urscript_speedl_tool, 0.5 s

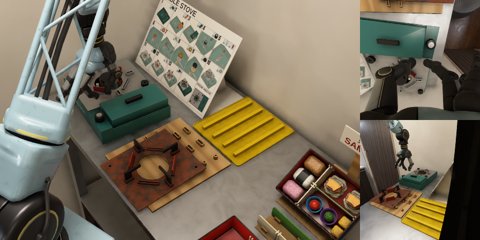R -241 823 1025, 0 100 0, -82 0 -58, 17, tips 0 -22 175, 30 124 158, 0 18 177, -30 121 160. Camera 969, 0 68 74, 100 -1 0

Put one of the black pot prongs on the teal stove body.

speedl(in_tool([0.224, -0.013, 0.002, -0.02, 0.00, -0.05]), a=5)
rq_move(222)
set_thumb([0.000, 0.000, 0.000])
set_index([0.000, 0.000, 0.000])
set_middle([0.000, 0.000, 0.000])
set_ring([0.000, -0.002, 0.002])
